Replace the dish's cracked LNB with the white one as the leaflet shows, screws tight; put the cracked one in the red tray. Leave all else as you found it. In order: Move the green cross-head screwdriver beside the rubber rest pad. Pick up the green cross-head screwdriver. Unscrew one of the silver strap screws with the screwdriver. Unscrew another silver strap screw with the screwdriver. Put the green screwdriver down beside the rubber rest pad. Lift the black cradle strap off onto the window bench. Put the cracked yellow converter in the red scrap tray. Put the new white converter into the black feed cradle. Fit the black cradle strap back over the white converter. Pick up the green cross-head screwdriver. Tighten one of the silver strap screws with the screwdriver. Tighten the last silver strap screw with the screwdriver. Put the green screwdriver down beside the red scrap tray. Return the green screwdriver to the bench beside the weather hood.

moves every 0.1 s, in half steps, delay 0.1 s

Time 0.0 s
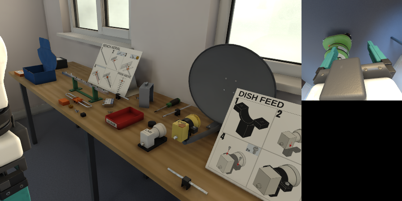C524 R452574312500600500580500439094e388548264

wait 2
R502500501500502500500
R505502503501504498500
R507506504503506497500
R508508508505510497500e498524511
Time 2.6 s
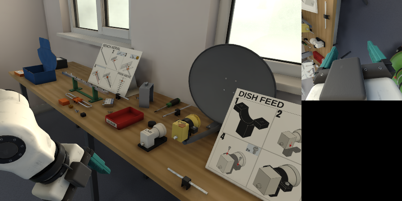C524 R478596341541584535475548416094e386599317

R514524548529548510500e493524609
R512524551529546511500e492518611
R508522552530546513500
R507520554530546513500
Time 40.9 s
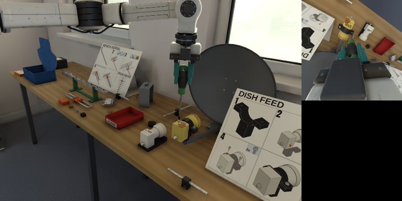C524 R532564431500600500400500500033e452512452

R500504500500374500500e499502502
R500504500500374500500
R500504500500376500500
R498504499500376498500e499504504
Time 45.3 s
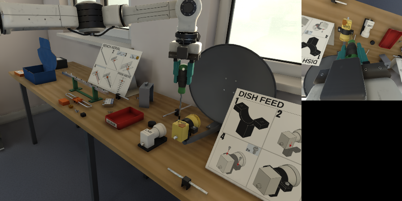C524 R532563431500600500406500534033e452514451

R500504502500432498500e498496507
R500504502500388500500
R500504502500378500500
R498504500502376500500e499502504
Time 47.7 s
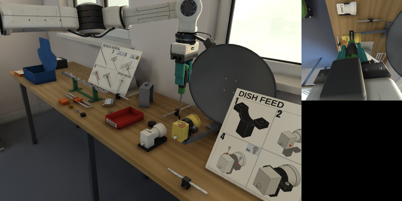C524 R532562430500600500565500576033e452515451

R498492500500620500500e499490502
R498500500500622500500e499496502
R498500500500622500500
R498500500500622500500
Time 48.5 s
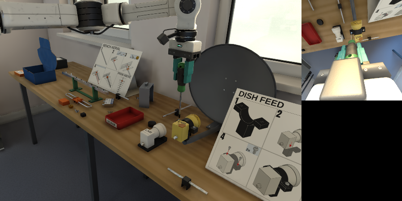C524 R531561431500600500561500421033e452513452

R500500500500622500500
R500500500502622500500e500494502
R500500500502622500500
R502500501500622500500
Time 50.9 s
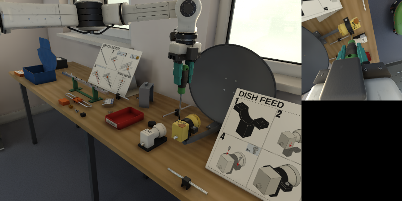C524 R531563431500600500422500438033e452512452

R500504500500376500500
R500504498500376500500e500506500
R500504498500374500500
R500504498500374498500e497500505
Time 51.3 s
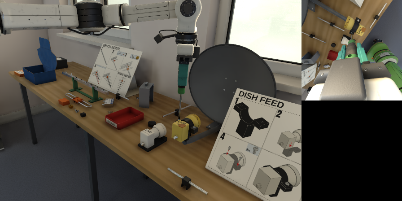C524 R531563431500600501500501400033e452513452

R500504498500376498500
R500504500498376499500
R500504498498376500500
R500504498500374500500e498508500
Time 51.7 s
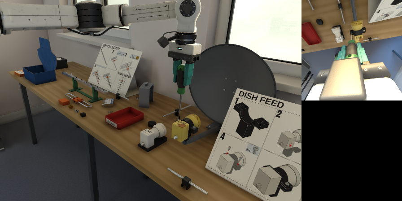C524 R531563431500600500578500438033e452514452

R501504498500374498500
R502504500500376498500e502502500
R502504500500376498500
R502504500500376498500
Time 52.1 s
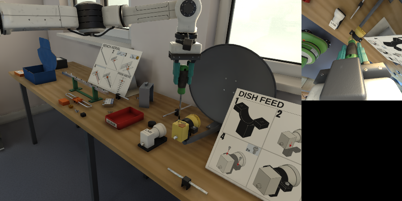C524 R531563430500600500598500522033e452514451

R502504500500374498500e500510500
R502502500500390498500
R502490500500474498500
R500480500500566498500e497484505
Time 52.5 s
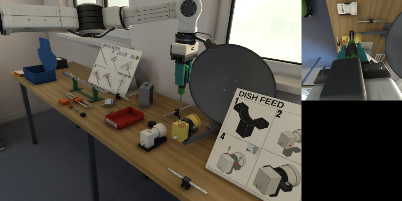C524 R531563430500600500554500584033e453515451

R500480500500610498500e496480507
R498492500500620500500e499490502
R498500500500622500500e499498502
R498500500500622500500
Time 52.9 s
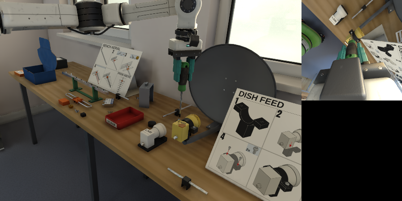C524 R531561430500600500598500521033e452513452

R498500500500622500500
R500500500500622500500
R500500500502622500500e502492500
R500500502502622500500
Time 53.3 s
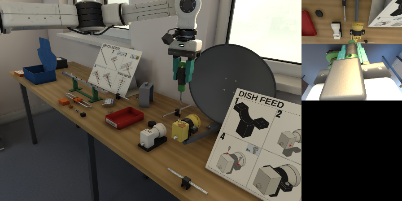C524 R531561431500600500577499437033e452513452

R499500502500622500500
R500500502500622500500e500496502
R500500500502622500500
R500500500502622500500
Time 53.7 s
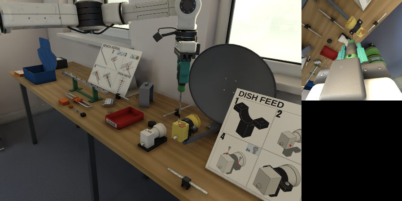C524 R531561431500600500499500400033e452512452

R502502500500622500500e502498500
R502500500500622500500
R502498500500622500500
R500500500500622500500e502496500
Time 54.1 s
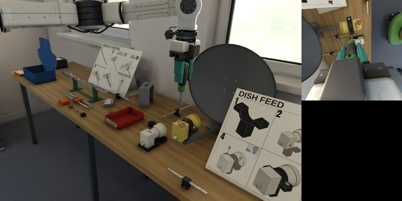C524 R532562431500600500421500439033e452512452

R500500498500622500500
R500502500501622498500
R502508500500622500500
R500514500500606500500e502502500
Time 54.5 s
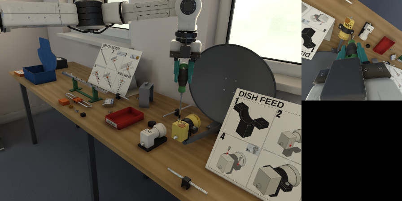C524 R532562431501600500403501524033e452512452

R500510498500526500500
R500504502501438498500
R500504502500392500500
R500504502500382500500e500500502
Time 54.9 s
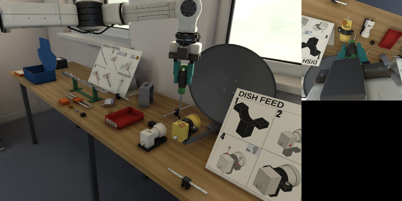C524 R532563431500600500403500524033e452512452

R498504500500380500500
R498504500500380500500
R498504500500380500500
R500504500500380500500e499502502
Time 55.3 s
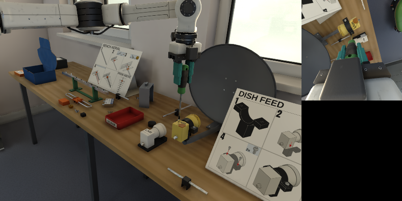C524 R531563431500600500418500442033e452512452

R500504500500380500500
R500504500500380500500
R498504499500380500500
R498504499500380498500e499504504
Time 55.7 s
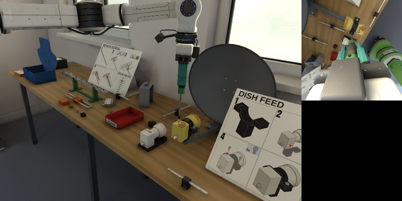C524 R531563431500600500491500400033e452513452

R500504498500380500500
R500504498500382500500
R500504498500382500500e500506500
R500504500498380499500
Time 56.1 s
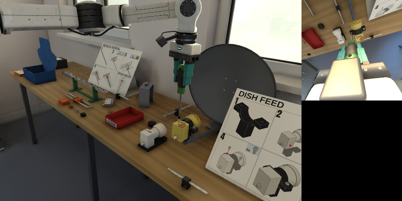C524 R531563430500600501569501428033e452514452

R500504500498380499500
R501504498500380500500e498502500
R501504498500380500500
R501504498500380500500
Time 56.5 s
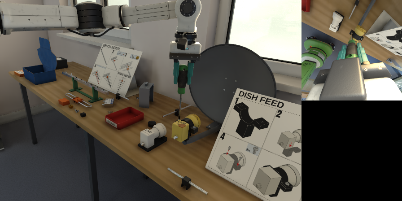C524 R531563430500600500600500495033e452514452

R502504500500380498500
R502504500500388498500e499504502
R502504500500428498500
hold
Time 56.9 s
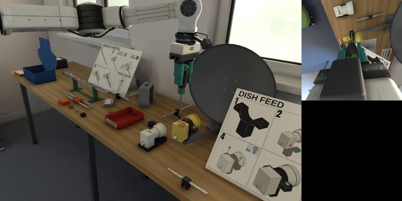C524 R531563430500600500566500575033e452515451

hold
hold
R500490500500544498500
R500480500500592498500
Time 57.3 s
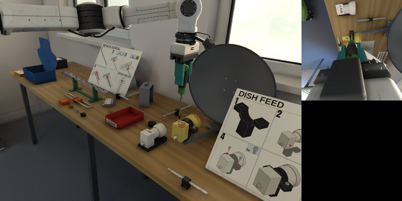C524 R531563430500600500565500576033e452515451

R498480500500614498500
R498492500500618500500e499490502
R499500502500618500500e502490500
R500500500500616500500
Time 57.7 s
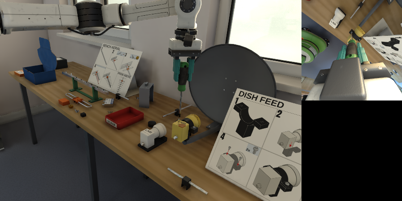C524 R531561430500600500600500503033e452513452

R498500500502616500500
R498500500502616500500e500494502
R500500502500618500500
R500500502500618500500
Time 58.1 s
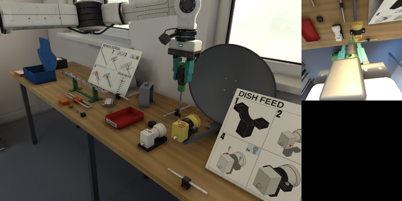C524 R531561431500600500568500427033e452513452

R500500500500616500500
R500500500502616500500e502492500
R500500500502616500500
R500500500500618500500
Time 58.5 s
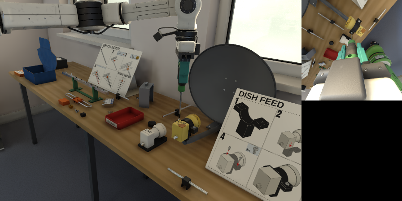C524 R531561431500600500489500401033e452512452

R502502501500618500500
R502500500500616500500
R500500500500616500500e502492500
R500500500500618500500
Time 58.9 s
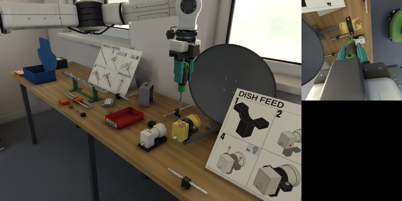C524 R532562431500600500424500435033e452512452

R502498500500618498500
R501502498501616498500e500498502
R500508498502616500500
R500514498500602500500
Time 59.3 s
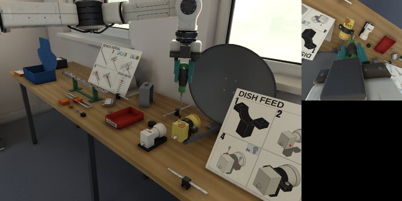C524 R532562431501600500403500526033e452511452

R500512500498522500500
R500506502500434500500e500502502
R500506502500392500500
R498506500500382500500
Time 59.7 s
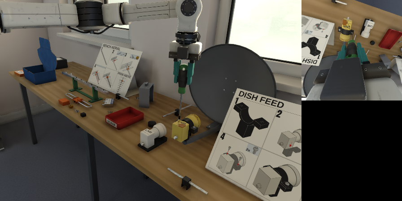C524 R532563431500600500403500524033e452512451

R498506500500380500500e497504505
R498506500500380500500
R498506500500380500500
R498506500500380500500e499506502
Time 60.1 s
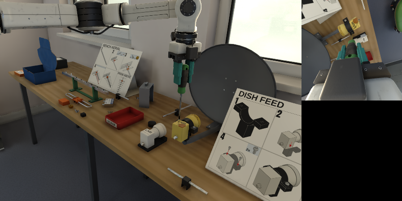C524 R531563431500600500418500442033e452512452

R500506500500380500500
R500506500500380500500
R500506498500382500500e497506503
R498504499500382500500
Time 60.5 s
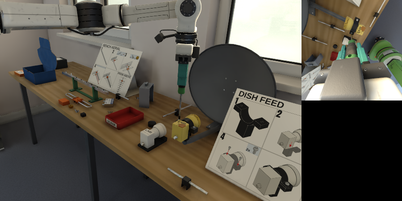C524 R531563431500600500491500400033e452513452

R500504498500380500500
R500504498498380500500e500506500
R500504498498382499500
R500504498500382498500
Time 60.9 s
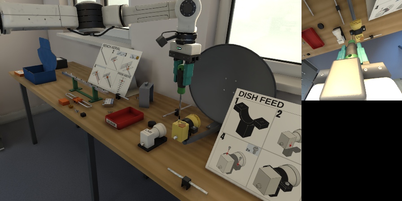C524 R531563431500600500569500428033e452514452

R501504498500380500500e498504500
R501504498500380500500
R502504500500382498500
R502504500500382498500e497508503
